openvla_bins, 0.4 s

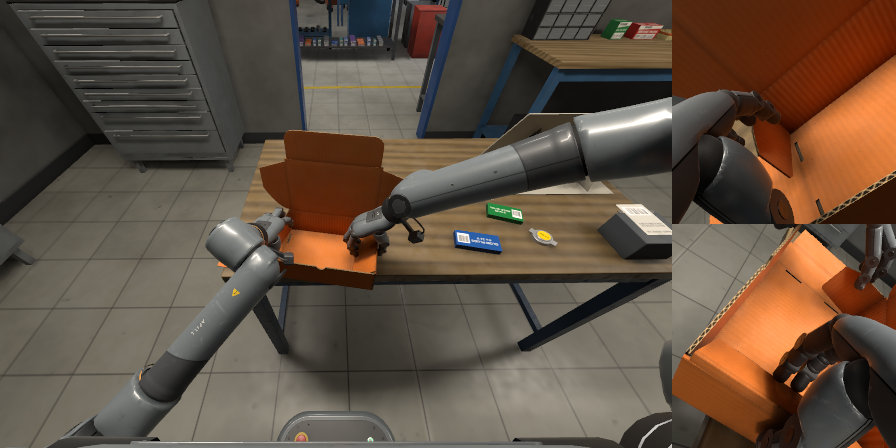R 82 69 658, 11 67 73, -98 -6 20, 44, tips 16 18 123, 26 78 125, 6 81 125, -15 77 121. L -145 60 650, -2 57 82, -13 81 -57, 96, tips 17 26 115, 30 -117 116, 6 -131 108, -19 -118 114. Base. Head 0 49. Camera 1392, 0 -66 -75

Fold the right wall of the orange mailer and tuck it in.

130 130 131 128 132 124 60 128 133 127 128 125 127 128 126 127 128 127 128 128 128 128 128 128 128 255 128 128 128 128 128 128 128 128 128 128 128 128 128 128 128 128 128
